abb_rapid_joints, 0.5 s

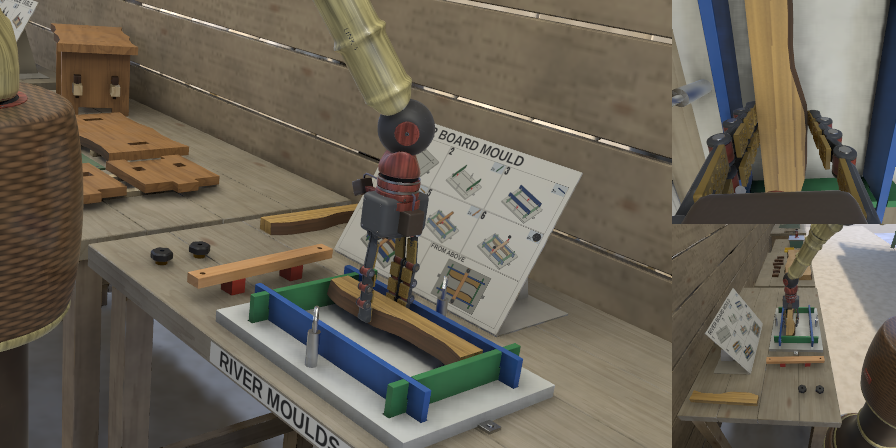R joints 45 42 39 65 0 34 48, 490 -456 907, 0 0 -100, -100 6 0, 53. Torso joints 419. Base. Camera -473 -1311 1464, 67 67 -32, 73 -67 10
MoveAbsJ [44.9,42.3,39.3,64.5,0.2,33.9,48.4], vmax, fine, tool0;
g_MoveTo 52.7;
Set_torso [419.0];
Set_base [0.0,0.0,0.0];

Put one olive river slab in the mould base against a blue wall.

MoveAbsJ [44.8,44.7,39.5,63.1,0.0,32.4,48.6], vmax, fine, tool0;
g_MoveTo 40.9;
